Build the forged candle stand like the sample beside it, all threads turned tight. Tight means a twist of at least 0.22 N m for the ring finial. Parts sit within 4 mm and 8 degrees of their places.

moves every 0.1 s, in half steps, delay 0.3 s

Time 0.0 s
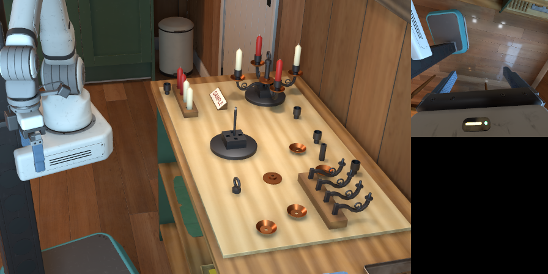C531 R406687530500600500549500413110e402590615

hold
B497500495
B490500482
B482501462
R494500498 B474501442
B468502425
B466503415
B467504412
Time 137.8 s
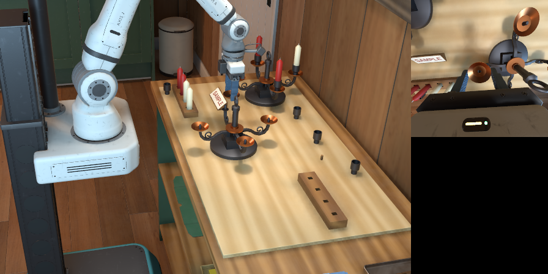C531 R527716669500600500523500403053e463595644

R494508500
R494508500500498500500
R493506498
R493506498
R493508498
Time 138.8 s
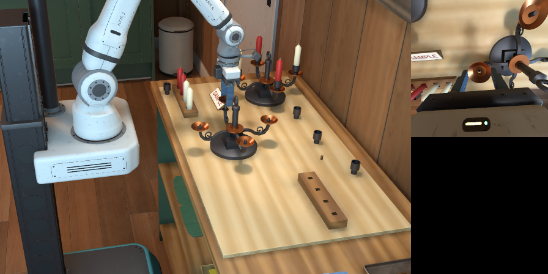C531 R524720669500600500524500403053e464595644

R500506500
R500504500
R500504500
R500508500
R500510500
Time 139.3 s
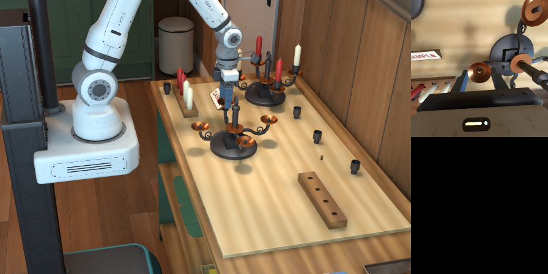C531 R523722668500600500524500403053e464596644

R500512500
R498512499
R500510500
R500506500
hold
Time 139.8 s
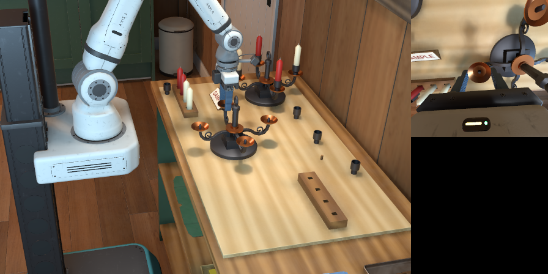C531 R523725668500600500524500403053e466596645

hold
R500500500
hold
hold
R500500500500500500511
hold
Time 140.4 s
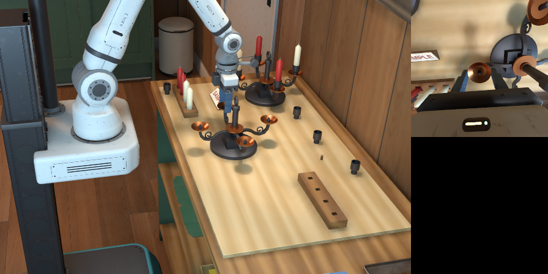C531 R523726668500600500524500403053e467597646

hold
hold
hold
hold
R500490500
R502474499
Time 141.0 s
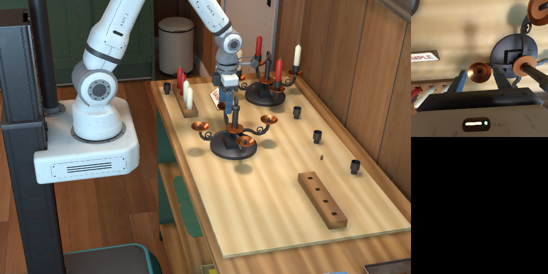C531 R523726668500600500524500403064e467597646

R512456505500500500479
R528442510
R551430518
R568420526
R580418531
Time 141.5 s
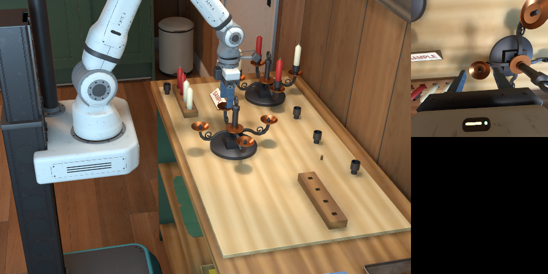C531 R526718669500600500524500403064e464595644

R587422533
R593430533
R598436536
R603450538
R608466539
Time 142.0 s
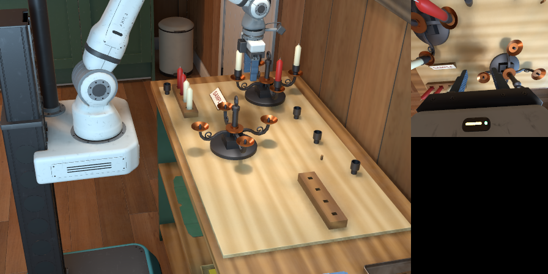C531 R547697677499600500524500403047e469598646

R608496539
R598528536
R582562530
R563590523
R544610516
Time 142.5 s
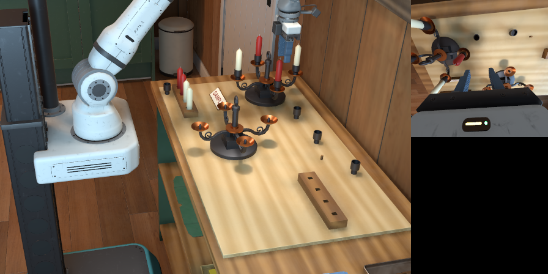C531 R574691687499600500524500403043e490614654

R528620510
R514616504
R504604501499500498500
R502584499
R500560500
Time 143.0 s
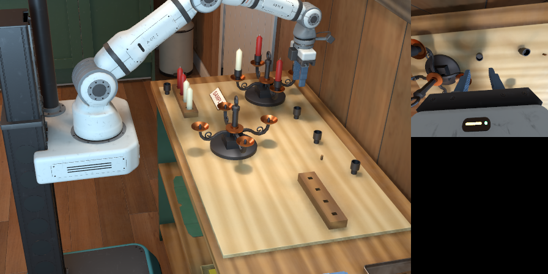C531 R585719691499600500524500403043e503631659

R498536501
R498516501
R500506500
hold
hold
